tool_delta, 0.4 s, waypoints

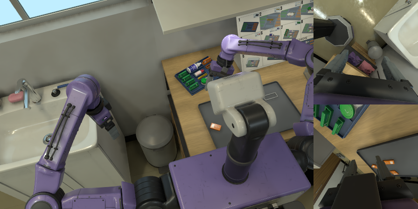R 127 939 711, -34 87 -35, 94 32 -10, 54. L -284 746 440, 0 100 0, -69 0 72, 93. Base. Camera 1827, -12 82 56, 99 14 0

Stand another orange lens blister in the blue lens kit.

R392515552494445545504 L500500500 B500500500
